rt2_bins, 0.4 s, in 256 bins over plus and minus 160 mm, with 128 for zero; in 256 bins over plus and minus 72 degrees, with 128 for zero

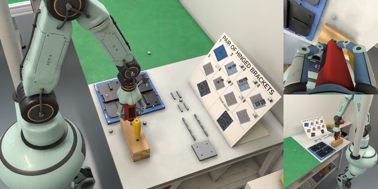R 306 8 945, 0 0 -100, -3 -100 0, 36, tips 0 -21 145, 26 13 146, -26 13 146. Base. Camera 72 -754 1927, 24 63 -74, 93 -36 -1

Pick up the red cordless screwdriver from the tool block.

0 131 131 173 128 128 130 217 128 127 129 127 129 128 128 128 128 128 128 128
